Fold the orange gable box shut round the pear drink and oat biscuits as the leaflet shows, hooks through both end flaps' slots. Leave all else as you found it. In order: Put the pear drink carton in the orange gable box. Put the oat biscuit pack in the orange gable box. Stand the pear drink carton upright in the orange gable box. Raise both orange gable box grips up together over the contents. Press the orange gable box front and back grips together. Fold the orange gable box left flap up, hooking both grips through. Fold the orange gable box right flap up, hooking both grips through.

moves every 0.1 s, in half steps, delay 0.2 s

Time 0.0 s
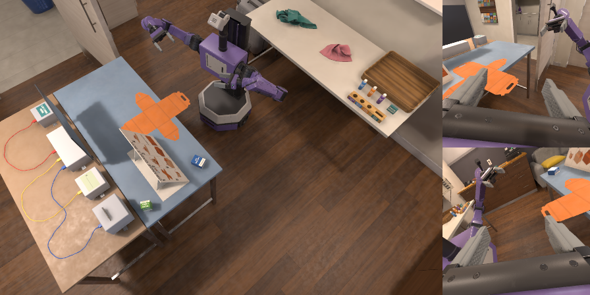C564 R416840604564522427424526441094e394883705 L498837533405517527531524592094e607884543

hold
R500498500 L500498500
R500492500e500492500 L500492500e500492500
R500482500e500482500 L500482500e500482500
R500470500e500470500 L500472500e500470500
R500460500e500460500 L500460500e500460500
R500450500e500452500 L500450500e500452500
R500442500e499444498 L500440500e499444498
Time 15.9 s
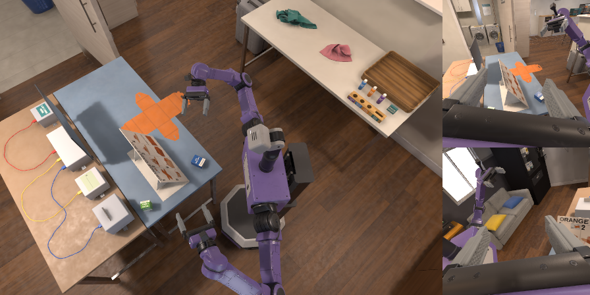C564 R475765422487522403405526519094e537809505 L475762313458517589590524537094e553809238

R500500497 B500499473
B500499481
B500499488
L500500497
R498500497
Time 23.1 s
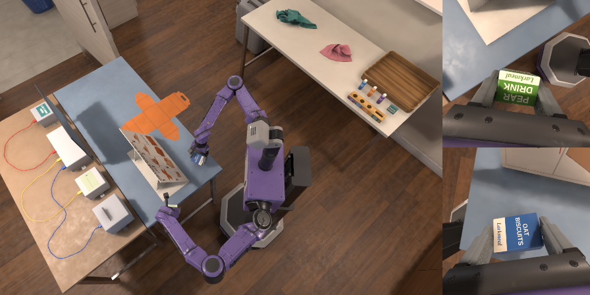C564 R471880415484593468410500545077e525811501 L444875340502593536600501494056e498802261

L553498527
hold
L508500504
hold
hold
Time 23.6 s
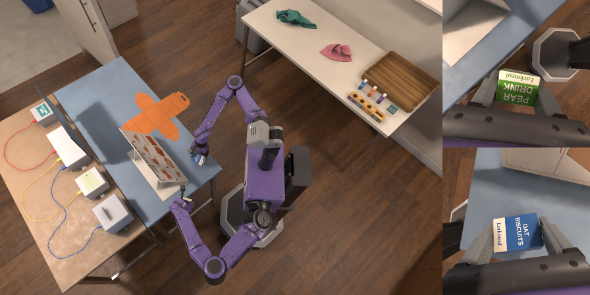C564 R471880415484593468410500544077e525811501 L460874348507593535598501479056e499801260

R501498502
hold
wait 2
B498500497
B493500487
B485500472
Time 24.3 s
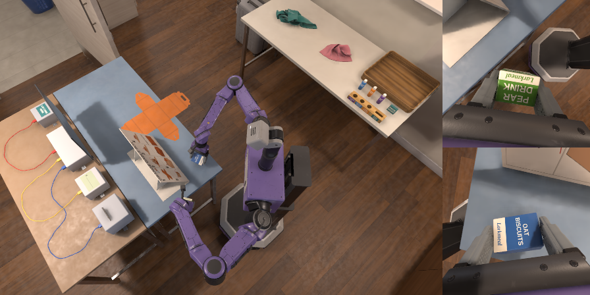C564 R471880415484593468410500544077e525811501 L460874348507593535598501479056e500801260

R504498502 L504498502500500500500 B476501454
L505496504 B468502437
B463503424
R505498504 B459504417
L501498502 B455505413
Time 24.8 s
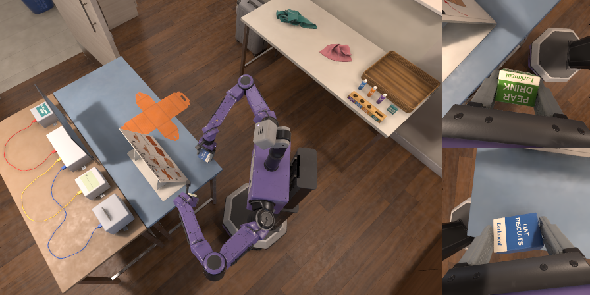C564 R487880424481593470416500554077e557811504 L469875359511593534595500468056e498801270

B453506412
B454506415
B456505422
R497500500 B460505431
B465504440
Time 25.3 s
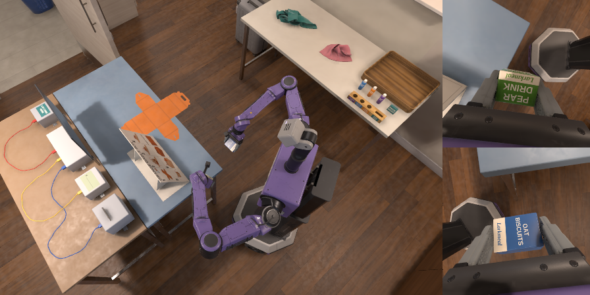C564 R530880442472593477435500576077e619811498 L493874385520593529582500442056e494801291

B471504453
R497500500 L496500498 B479503468
R496500498 B488503483
B497503494
L494502499 B505503494
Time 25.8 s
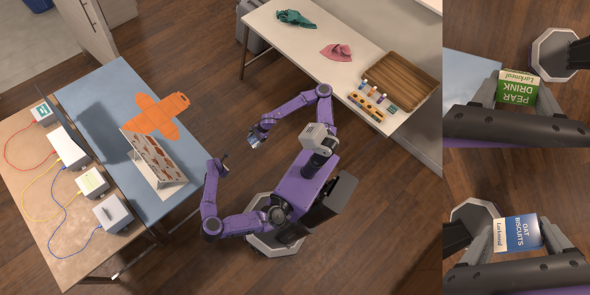C564 R558880446468593482450500587077e651811487 L512874396525594525570501428056e496801302

B512503485
B519502472
B526502459
B533501449
R500502503 B539500438
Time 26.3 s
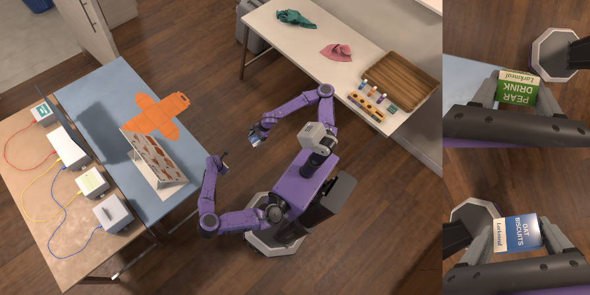C564 R557880449468593483453500588077e651811489 L510874401526593525568501426056e491801307

L498500504 B545499429
L501500504 B550498422
R502500503 B554496416
B557495411
B561495410
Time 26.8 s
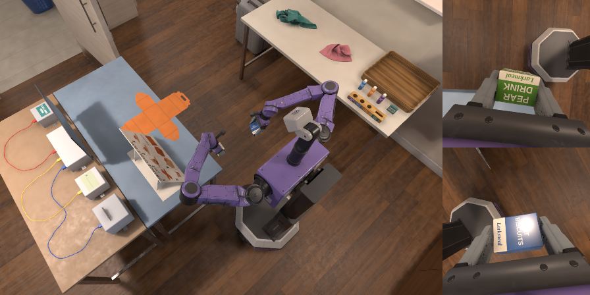C564 R561880477466593490472500596077e663811495 L504874440531593518551500414056e463801358

B563494410
B564493408
B564493408
B564493412
B563493416
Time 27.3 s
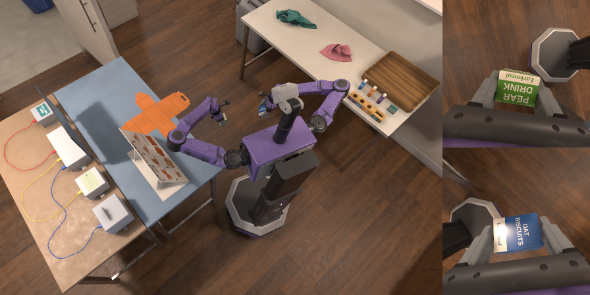C564 R577880511464593501504500600077e680811497 L512875494535593508521500402056e448801429

B560493421
B557494426
B553494433
B549495440
B544496448
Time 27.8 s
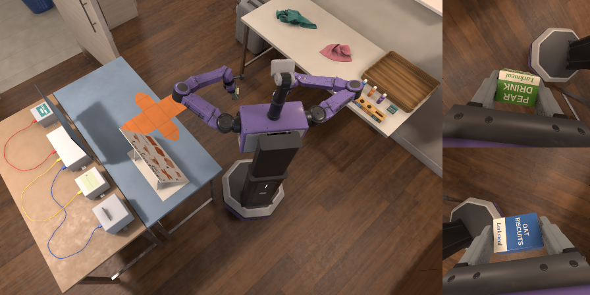C564 R601880536466593511531500595077e694811495 L533875537536593498494500400056e452801485

B538496456
L498498497 B531497462
B524497472
R498498497 B517498482
B510498490
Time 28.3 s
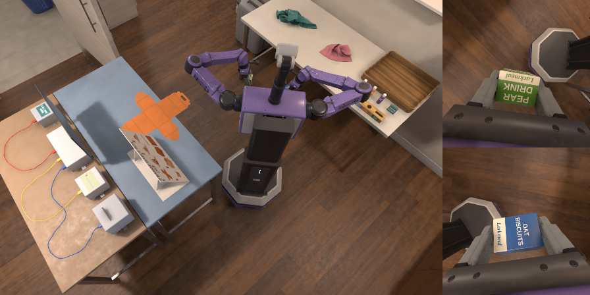C564 R623880552469593518550500586077e706811491 L557875567534593490472500404056e468801536

L496498498 B505498498
B504498504
R499498498 B508498510
B514498518
B520499528
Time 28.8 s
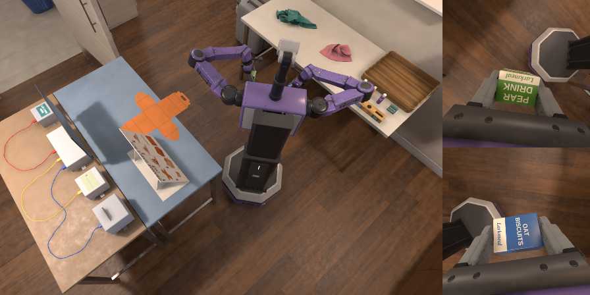C564 R625880555470593519552500585077e706811495 L560874572534593490471500404056e469801541

L498502504 B525499540
R497500502 L496500501 B531500550
B536501559
R497500502 B541502567
B545503572
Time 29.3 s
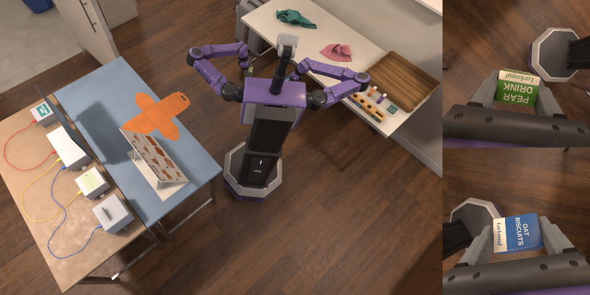C564 R620880569468593517546500589077e705811514 L554874581535593492477500403056e465801544

L498500501 B550504576
B554505579
B557506582
L497500500 B560506584
R497498500 B563507585
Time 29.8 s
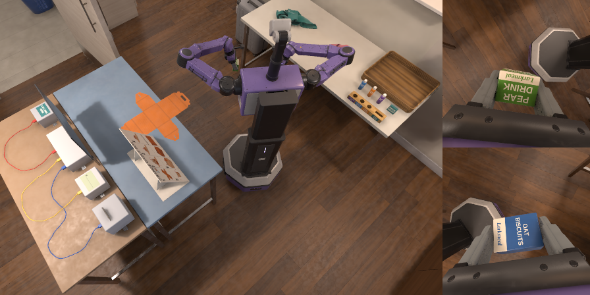C564 R593880605465593508522500598077e686811579 L526874599536593501503500400056e448801540

B566507587
B568508587
B569508586
B569508586
B569508584
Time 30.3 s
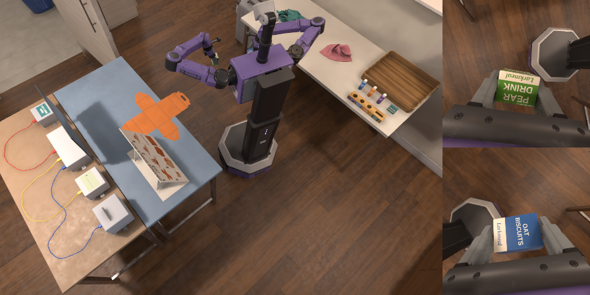C564 R548880638464593497491500600077e644811643 L486874612533593512533500406056e430801531

B569508583
B569507580
B568507578
B566507578
B564506576
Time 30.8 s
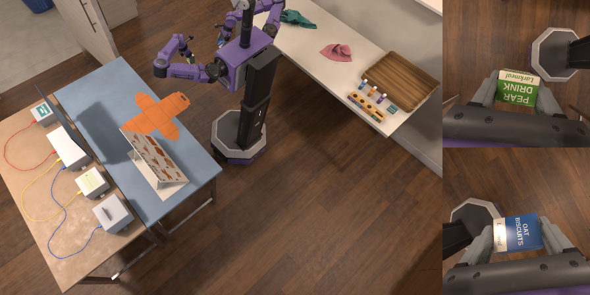C564 R499880656467593487462500593077e596811684 L447874612529593521559500420056e418801520

B561506572
B559506569
B555505564
B552504557
B547504552
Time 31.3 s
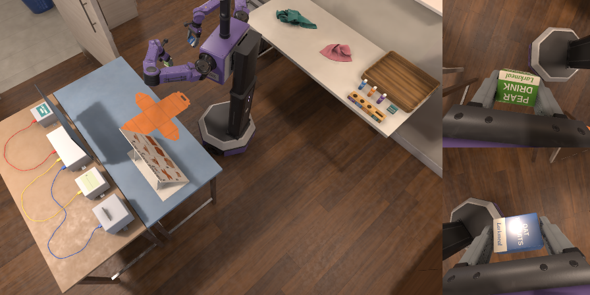C564 R440880658473593477435500576077e517811717 L405875600520593529582500443056e406801502

L503498500 B543503547
B539503540
R504498499 B534502534
B529502528
B523501521
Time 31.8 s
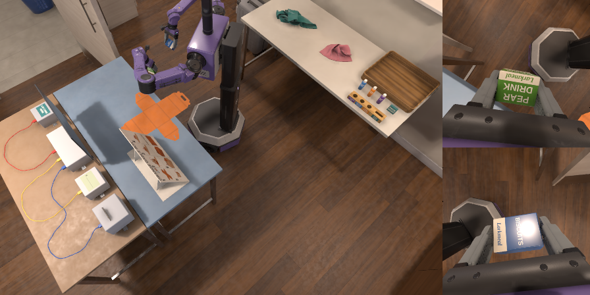C564 R403880649478593472420500560077e469811723 L381875585514593533592500461056e403801491

R504498502 L503496500 B518501514
B513501508
B507501504
L501498502 B502500501
B500500507
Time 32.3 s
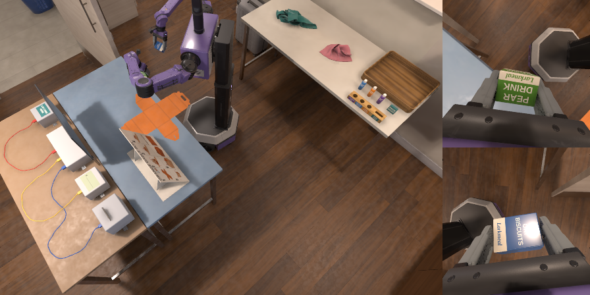C564 R389880644481593470416500554077e452811724 L371875579511593534595500469056e400801487

B499500516
B499500526
B500500534
B500500541
R499500498 L500500497 B500500546
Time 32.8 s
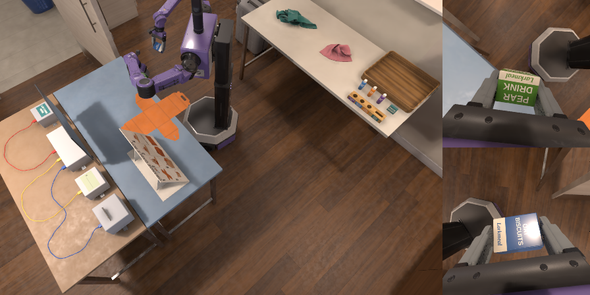C564 R387880641481593469414500551077e448811723 L372874576510593534596500472056e404801485

B500500553
R500498497 B500500560
B499501565
B499501570
L502498499 B499501575
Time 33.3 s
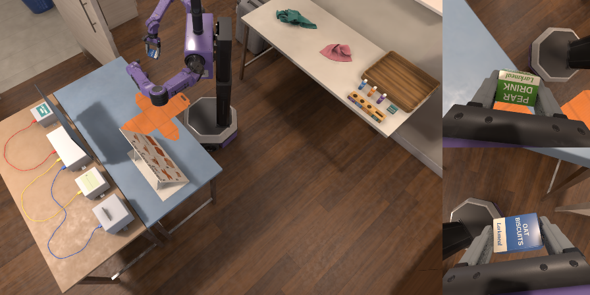C564 R379880620488593466405500532077e418811711 L377875553503593536600500492056e430801470

B499501579
B499501581
B500501583
R502500499 B499501584
B499501584
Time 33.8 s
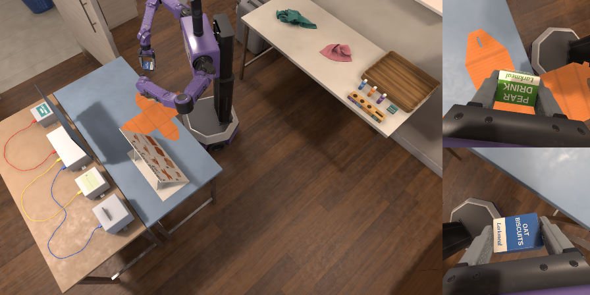C564 R375880593497593464400500507077e392811693 L390875527494593535598500517056e460801461

B499501584
B499501584
B499501581
B499501578
B498501573
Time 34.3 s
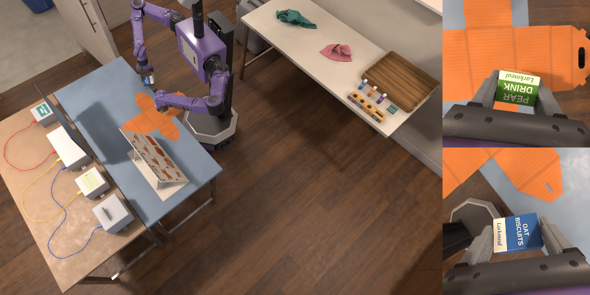C564 R379880560508593465403500476077e365811660 L414875502483593531588500547056e501801460

B498501569
R500498503 B499501565
B499501559
B499501551
B499501545
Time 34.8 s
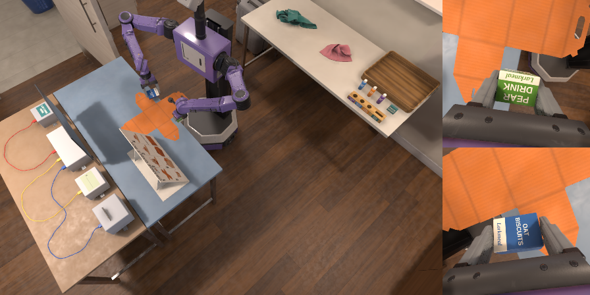C564 R392880534517593469413500451077e351811627 L441874487475593526573500569056e535801470

B499501538
L498498501 B499501529
R498500501 B500502521
B500502513
R497500502
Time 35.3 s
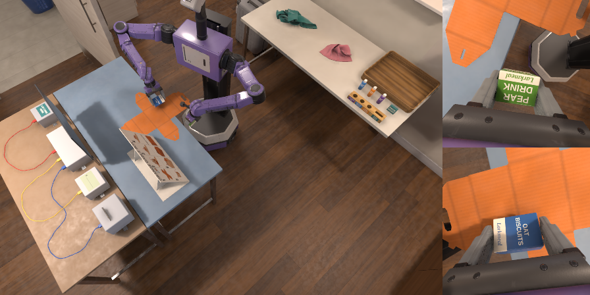C564 R403880520522593472422500438077e347811604 L459875482471593521560500580056e555801481

L498498501
hold
hold
hold
R496500495 L497500500 B500500500
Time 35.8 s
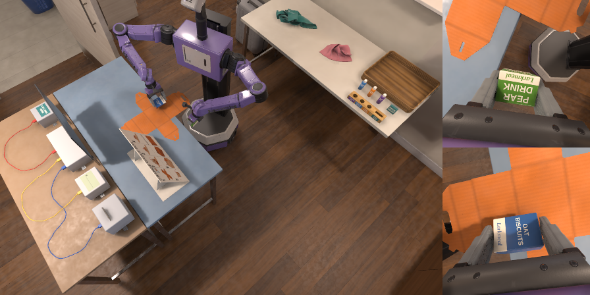C564 R403880519523593472423500436077e347811603 L460874482471593521559500581056e556801482

R474504479 L478500501500504500500
R451510459 L455500504500508500500
R434524447500498500500 L436502506500510500500
R433538445 L428502507500512500500
R450550460 L426504508500512500500
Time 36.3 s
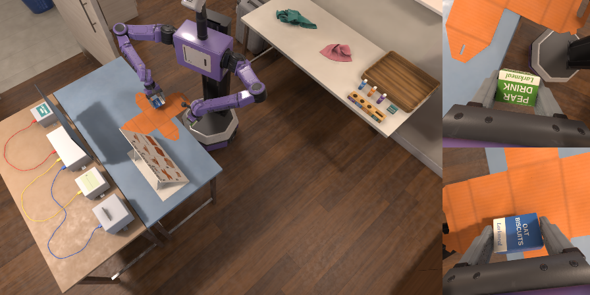C564 R401881516523593472423500436077e347811603 L458874482471593521560500580056e553801481

R473552478 L426500508500512500500
R490542493 L426502508501512502500
R497530500500500500515 L426502508500512503500
L425502507500512503500
R500512503503500498516 L424504505500512500500
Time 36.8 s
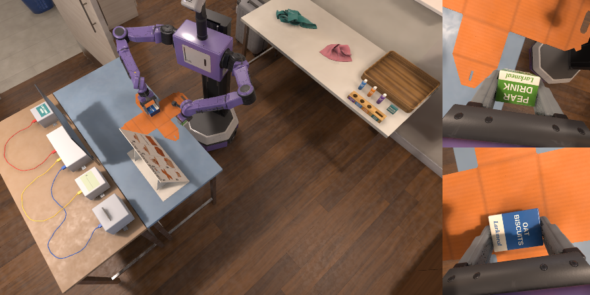C564 R391888509522593472423499436076e347813598 L443875484474594524567500575056e538800477

R502476503 L422502504500512500500
R500436500 L424502505500512500500
R482410483504500499500 L426500508500512500500
R461408465508500504500 L426500511498512501500
R438436442513500508500 L415502524
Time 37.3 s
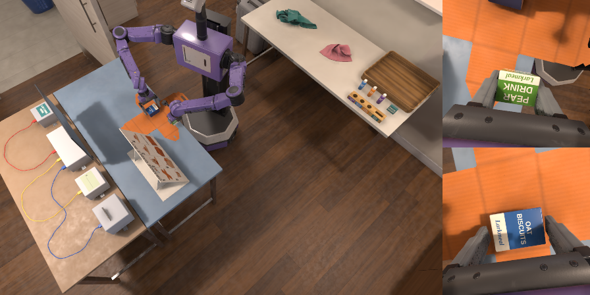C564 R391886509522594472423499436094e347812598 L428876485476593526573499569056e523802476

R420464425517500510500 L406508539
R410484415518500511500 L400520551501502502500
R405490414520500513500 L404530553
R403492413519500515500 L431544542
R405496411519500515500 L461552525
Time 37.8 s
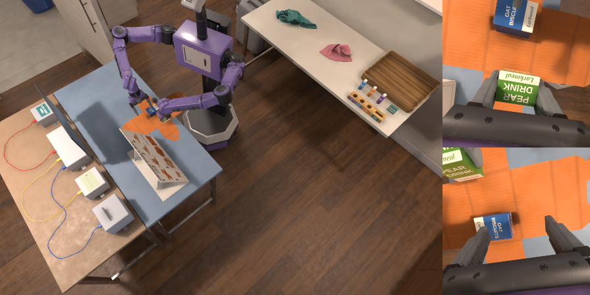C564 R379875498518596480424501436094e349806589 L412877490477594527576500565056e506805479

R408512415519498515500 L484546509
R411534419519498515500 L497530502500500500513
R422564434519500515500 L500516500
R436582448516500515500 L500498500
R459570469511500512500 L501458502
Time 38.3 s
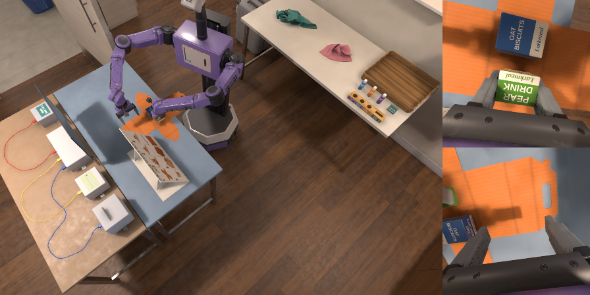C564 R360876482510599494424504435094e358805567 L403885495477593528576500564068e496811482

L508418507497500500500
R491518494 L535410529488500491500
L566428553480500483500e529404508
R498502501 L590460575472500476500e524404515
L605486586468500471500
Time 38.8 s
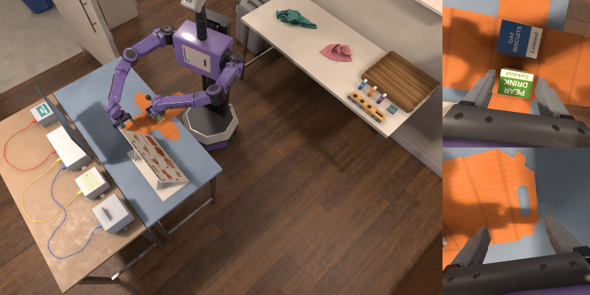C564 R352886475504600503424505436094e368813554 L404877496478594526576500564069e498805482

L613504590467500470500
L616510593469500469460
L605516601477500477460
L593522610486500485473
L581530617
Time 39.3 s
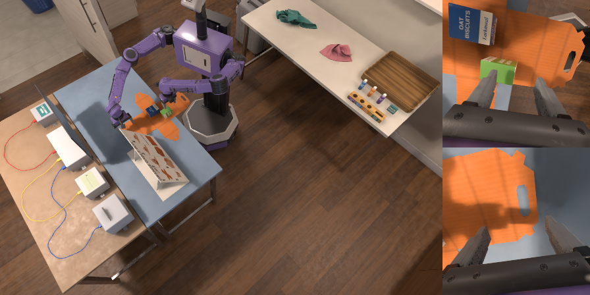C564 R352887475503600502424504436094e368813554 L426873514496600504577500564033e501786487

L575538616
L564562604
L551580587e451522515
L534568557e458522511
L519542531e475514507
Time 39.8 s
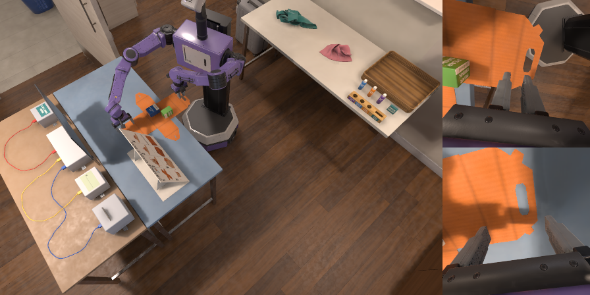C564 R352887475503600502424504436094e368813554 L441881535500600500577500564021e497785489

hold
hold
hold
hold
L492498493501490512500
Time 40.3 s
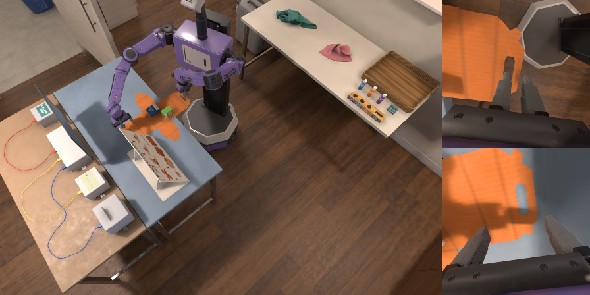C564 R352887475503600502424504436094e368813554 L444888540500600500576500564021e493787490

L488494487501478522500
L483492480501470532500
L480490477501466534500
L479490476502464536500
L479490476502464536500
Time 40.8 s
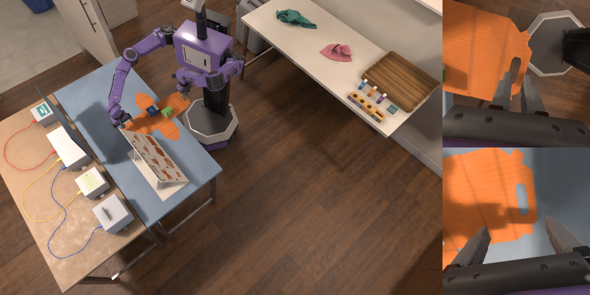C564 R352887475503600502424504436094e368813554 L442887538489599500569507572021e497787488

L479488476502464536500
L480488477502466536540
L477486477502466536540
L476488475504466535535
L469488473504464535500
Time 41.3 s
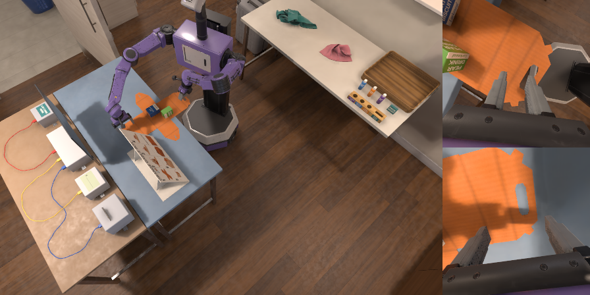C564 R352887475503600502424504436094e368813554 L437885533464593496544521588061e506788484

L463488471502464536500
L460488470502464536500
L461488469503464538500
L465488471503464538500
L470490470501464537500
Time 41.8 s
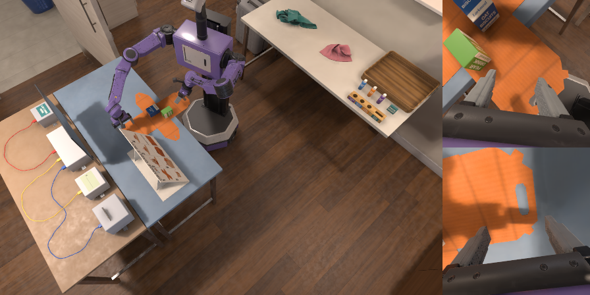C564 R352887475503600502424504436094e368813554 L431883528445582487516526595068e508794481

L475492471501464537500
L479494473502464536500
L485496474502464536500
L492496473502466536500
L499498476501466537500
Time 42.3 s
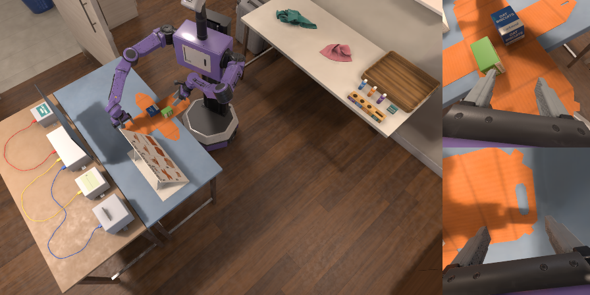C564 R352887475503600502424504436094e368813554 L426881522432568473486524596068e507802479

L506500475501464537500
L507502477502464536500
L506504478502464536500
L500504477502464536500
L495506476502464536500
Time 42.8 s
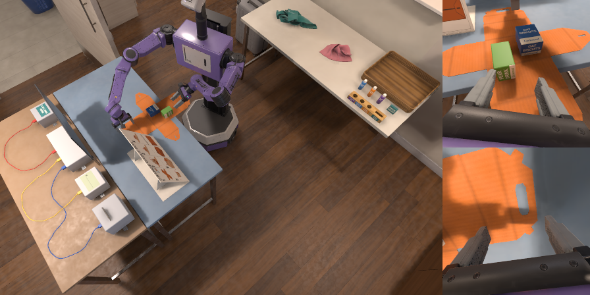C564 R352887475503600502424504436094e368813554 L426881517426552458461517591068e504808479

L492506473502464536500
L492506476501466534500
L495504484501476524500
hold
L499500496500494507500
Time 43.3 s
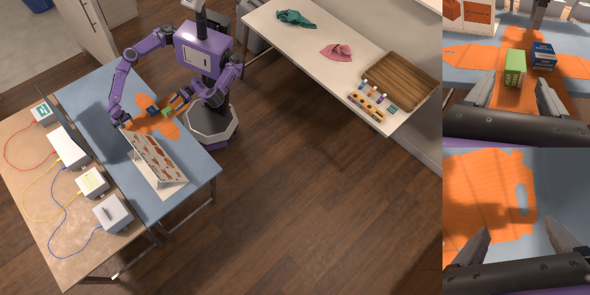C564 R352887475503600502424504436094e368813554 L425882512427535441437502578068e494815483

hold
hold
hold
L481508485499500498500
L463516468
L447524453
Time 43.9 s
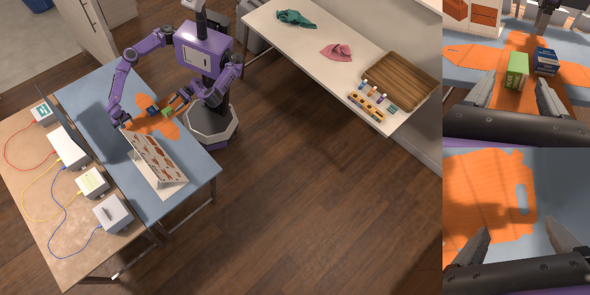C564 R352887475503600502424504436094e368813554 L425882512428533439435500576068e493816483

L444526450
L455520461
L472512476
L487506490500500500500
hold
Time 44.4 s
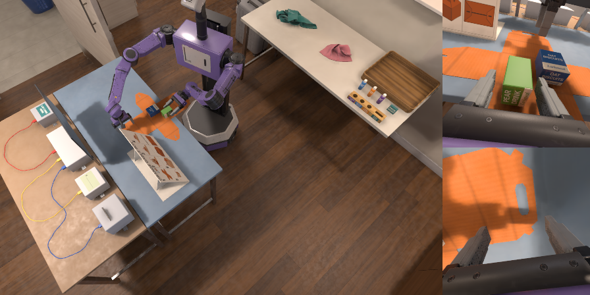C564 R352887475503600502424504436094e368813554 L416886504428533438435500576068e495820483

L499500498
L500500500500500500469
hold
L500498500
hold
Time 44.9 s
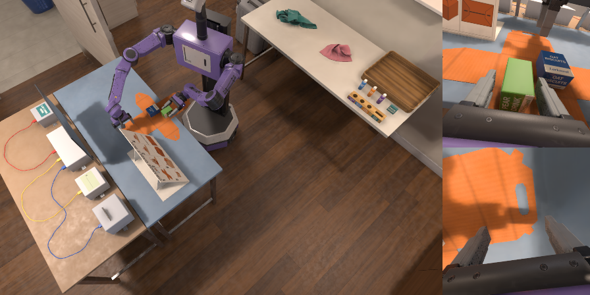C564 R352887475503600502424504436094e368813554 L414887503428533438435500576056e495821483

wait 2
L500500500500500500490
L500498500502500499500
L498490497512500489500
L495482494520500477500
L492478493529500468500
L491480492532500463500
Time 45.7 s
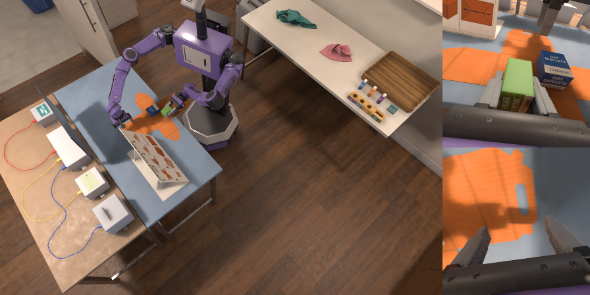C564 R352887475503600502424504436094e368813554 L414886503430539440435501576044e497820481

L492484493534500462500
L491486492537500462500
L492488493537500462500
L492490493537500462500
L492492493537500462500
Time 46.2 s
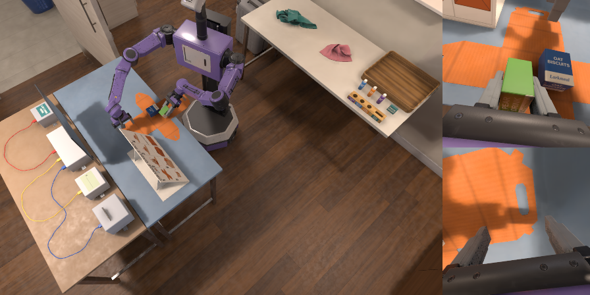C564 R352887475503600502424504436094e368813554 L412884501443565449434501575044e503816479

L492494493537500462500
L494494495535500461500
L494496495535502461500
L494498495535502461500
L494500495537500462500
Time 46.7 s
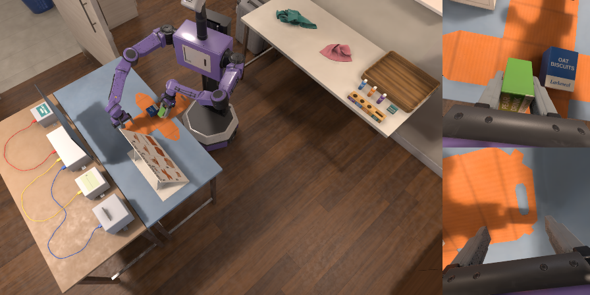C564 R352887475503600502424504436094e368813554 L411883499464587468434501575044e503815479

L494502495537500462500
L492502493535500463500
L492504493534500462500
L494506495534500462500
L494508495534500462500
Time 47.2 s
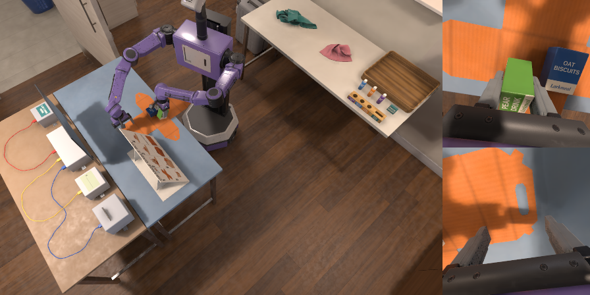C564 R352887475503600502424504436094e368813554 L409883498492599492435501576044e494814483

L494510495534500462500
L495514494534500462500
L494516495533500465500
L495514496523500475500
L496512498515500486514
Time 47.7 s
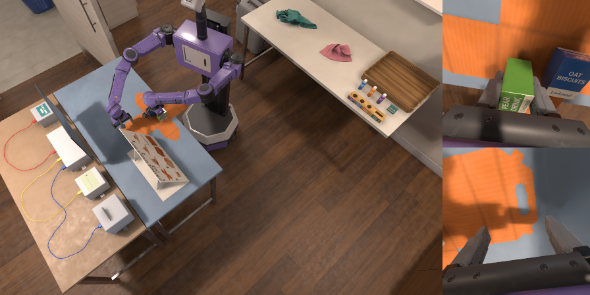C564 R352887475503600502424504436094e368813554 L408886497516598513435501576044e483816490

hold
hold
hold
L500496500
L500476500
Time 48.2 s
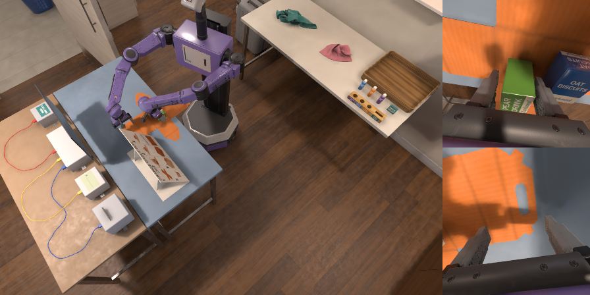C564 R352887475503600502424504436094e368813554 L408887496525594521435500576058e475819497

L500450500
L500426500
L502416503
L511422512501510502500
L522440526501522504500
